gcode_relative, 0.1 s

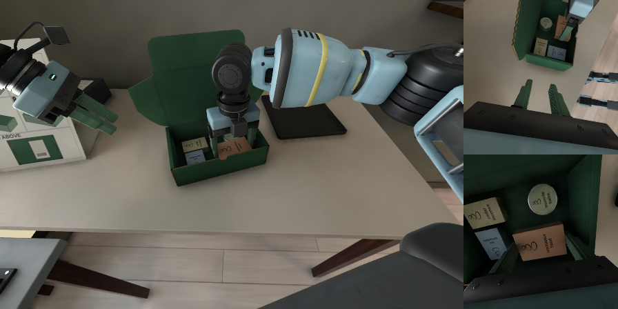R 554 -126 49, 0 -1 -100, 4 -100 1, 88. L 603 136 156, 1 -55 -84, -100 -4 2, 34. Base. Head -17 48. Camera 234 -23 394, 64 -20 -74, -29 -96 0

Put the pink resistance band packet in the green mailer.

T1 G91 G1 X-0.3 Y0.9 Z-8.9 A0.0 B0.0 C0.0 S87.0
